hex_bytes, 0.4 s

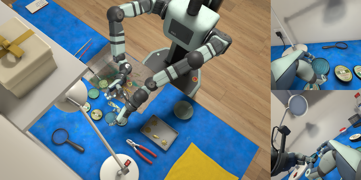R -22 1171 478, 28 -3 -96, -96 -10 -27, 29, tips 13 11 91, 13 68 92, 5 37 62, -8 34 56. L -42 1202 392, -61 78 15, 19 -4 98, 37, tips 13 -7 105, 13 -75 106, 5 -38 53, -8 -35 47. Camera 1291, 6 91 41, 100 -6 0

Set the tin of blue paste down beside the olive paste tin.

7287CE726ACB4226C3B8080682B7F980A7C77F98008008008008007F371871AA9C8617EB82BBA1800800800800800800800800800800800800
